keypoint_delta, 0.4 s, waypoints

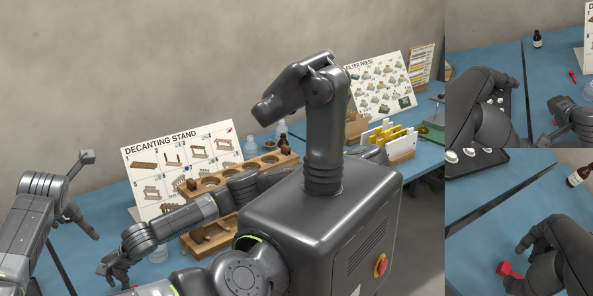R -316 863 901, 0 100 0, -78 0 63, 20, tips 15 22 124, 15 71 125, 6 43 74, -10 40 66, -22 39 60. L -330 563 773, 28 91 32, 75 0 -66, 96, tips 15 9 124, 21 -103 125, 4 -103 126, -13 -104 122, -27 -100 105. Base. Camera 910, -2 45 89, 100 4 0

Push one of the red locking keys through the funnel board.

R499530499505500499499500505t500500500i500500500m500500500r500500499l501500499 L501499500499501498500499500t500500500i500500501m500500500r500500500l499498499 B500500500
